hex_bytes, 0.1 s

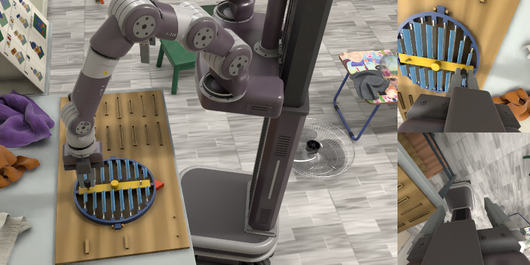R -120 984 1359, 0 100 0, 12 0 99, 94. L -239 1005 804, -1 100 -1, -98 -1 -18, 16. Base. Camera 1072, 4 71 70, 100 -5 0

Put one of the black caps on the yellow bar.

8008008008008008000007FF800824800800800FFF800800800
